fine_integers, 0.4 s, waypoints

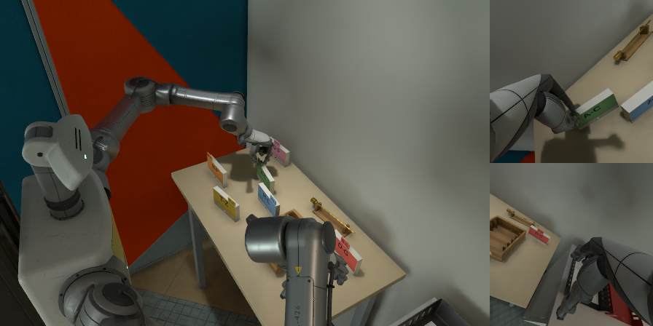R 491 -288 289, 0 0 -100, 100 0 0, 104, tips 9 -10 133, 25 112 135, 7 113 135, -11 113 131. L 678 334 97, 0 0 -100, -100 6 0, 5, tips 16 -35 134, 17 -66 136, 7 -47 80, -11 -44 71. Base. Camera 176 -664 995, 31 71 -63, 92 -39 1
49131,-28772,28938,-22198,-22203,20,10370,876,-994,13308,2490,11222,13493,653,11266,13535,-1138,11306,13135,67777,33409,9697,-21563,22835,-63,530,1603,-3538,13444,1696,-6633,13575,660,-4744,8029,-1116,-4377,7090,0,0,0

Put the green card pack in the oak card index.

49128,-28775,28940,-22196,-22201,25,10370,877,-993,13309,2491,11221,13493,655,11266,13535,-1140,11305,13136,67782,33434,9751,-21558,22826,-61,0,1705,-4051,13444,1746,-5913,13585,655,-4739,8017,-1116,-4376,7082,4,-9,-3
